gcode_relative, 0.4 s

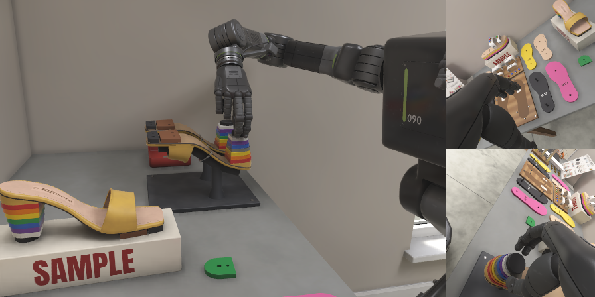R 404 -218 165, 1 1 -100, 21 98 1, 43, tips 15 18 124, 24 76 125, 6 76 125, -10 40 65, -21 39 59. L 325 264 315, 0 0 -100, -100 0 0, 96, tips 15 12 123, 21 -106 124, 4 -106 125, -13 -107 122, -28 -104 102. Base. Camera 708 535 343, -32 -91 -27, -94 33 1

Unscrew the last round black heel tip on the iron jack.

T1 G91 G1 X-0.4 Y-0.2 Z0.4 A0.0 B-0.2 C-37.3 S43.0
T1 M100 (ring) -0.2 0.0 1.1
T2 G91 G1 X-0.7 Y-0.1 Z0.2
